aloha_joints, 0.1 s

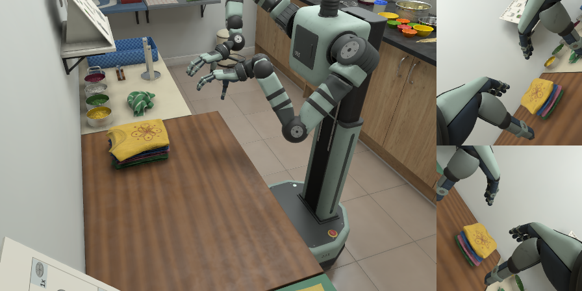R joints 139 35 21 141 1 59 -45, 485 -146 252, 51 9 -86, 83 22 51, 81, tips 12 -10 103, 18 89 104, 3 89 105, -11 90 103. L joints 38 5 145 125 70 91 -85, 487 -21 251, 50 -10 -86, -83 24 -51, 81, tips 13 11 103, 18 -88 105, 3 -89 106, -11 -90 102. Torso joints 778. Base. Camera 837 1022 835, -27 -75 -60, -94 34 0
[0.656, 0.094, 2.535, 2.180, 1.230, 1.594, -1.478, 1.00, 0.013, 0.011, 0.103, 0.018, -0.088, 0.105, 0.003, -0.089, 0.106, -0.011, -0.090, 0.102, 2.428, 0.618, 0.363, 2.456, 0.011, 1.021, -0.789, 1.00, 0.012, -0.010, 0.103, 0.018, 0.089, 0.104, 0.003, 0.089, 0.105, -0.011, 0.090, 0.103, 0.778, 0.000, 0.000, 0.000]

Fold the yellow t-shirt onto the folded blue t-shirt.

done
